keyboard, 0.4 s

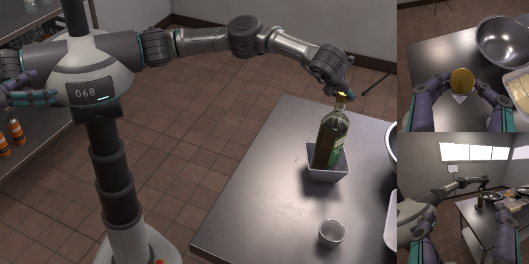R -276 367 543, 78 11 62, 62 -5 -78, 83, tips 0 -50 96, 8 49 97, -8 49 97. L 364 572 785, 49 79 36, 60 -1 -80, 29, tips 0 19 95, 8 -22 96, -8 -21 96. Camera 863, -1 66 75, 100 1 0

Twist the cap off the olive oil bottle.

L> z15 thumb 0 10 0 index 0 -7 0 middle 0 -7 0
